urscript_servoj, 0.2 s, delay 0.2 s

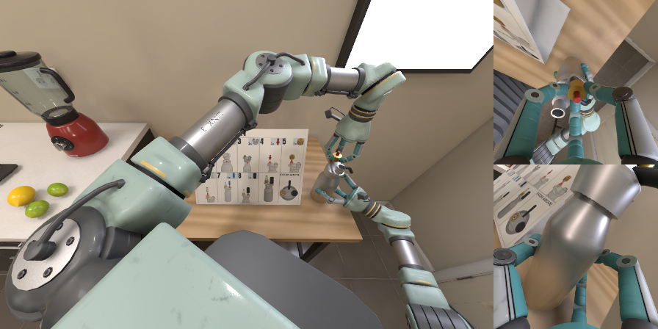R joints 37 16 -32 56 -77 74 154, 596 -11 895, 20 98 1, 98 -20 -2, 63, tips 0 -61 146, 16 22 143, -18 23 143. L joints 104 2 -108 57 -100 100 25, 598 0 1033, 0 0 -100, 100 7 0, 21, tips 0 22 146, 14 -11 146, -13 -9 145. Torso joints 390. Base. Head 33 47. Camera 93 42 1424, 57 37 -73, 54 -84 0
servoj([0.6493, 0.2760, -0.5549, 0.9838, -1.3360, 1.2868, 2.6852]) # right
rq_move(142) # right
set_thumb([0.000, -0.061, 0.146]) # right
set_index([0.016, 0.022, 0.143]) # right
set_middle([-0.018, 0.023, 0.143]) # right
servoj([1.8098, 0.0345, -1.8803, 0.9911, -1.7467, 1.7498, 0.4318]) # left
rq_move(217) # left
set_thumb([0.000, 0.022, 0.146]) # left
set_index([0.014, -0.011, 0.146]) # left
set_middle([-0.013, -0.009, 0.145]) # left
set_torso([0.390])
set_base([0.000, 0.000, 0.0000])
set_head([0.5711, 0.8203])

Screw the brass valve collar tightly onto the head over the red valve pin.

servoj([0.6469, 0.2769, -0.5576, 0.9768, -1.3396, 1.2920, 2.6667]) # right
rq_move(170) # right
set_thumb([0.000, -0.037, 0.145]) # right
set_index([0.019, 0.006, 0.141]) # right
set_middle([-0.024, 0.007, 0.142]) # right
servoj([1.8252, 0.0307, -1.9181, 0.9811, -1.6963, 1.7202, -0.7095]) # left
rq_move(244) # left
set_thumb([0.000, 0.003, 0.137]) # left
set_index([-0.007, 0.009, 0.129]) # left
set_middle([0.009, 0.004, 0.130]) # left
set_base([0.000, 0.000, 0.0001])
